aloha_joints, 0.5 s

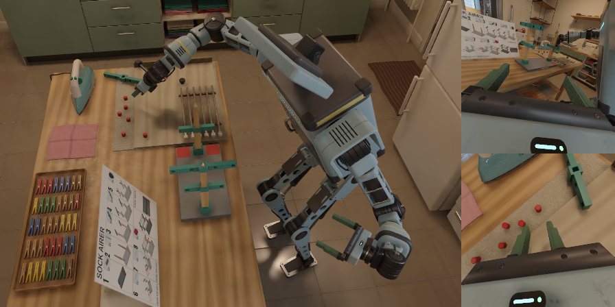R joints 124 66 -120 84 -127 54 82, 601 -586 78, 46 -45 -77, -69 -72 1, 34. L joints -6 17 69 119 -46 100 -64, 215 422 186, 56 -83 -1, -83 -56 0, 110. Torso joints 418. Base. Camera 795 954 1384, -26 -60 -76, -92 38 2
[-0.097, 0.302, 1.201, 2.070, -0.798, 1.751, -1.114, 1.00, 2.157, 1.143, -2.103, 1.463, -2.223, 0.942, 1.432, 0.31, 0.418, 0.000, 0.000, 0.000]

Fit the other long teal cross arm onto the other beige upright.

[-0.097, 0.302, 1.201, 2.069, -0.798, 1.751, -1.115, 1.00, 2.157, 1.143, -2.103, 1.465, -2.224, 0.943, 1.433, 0.31, 0.418, -0.020, -0.079, 0.002]
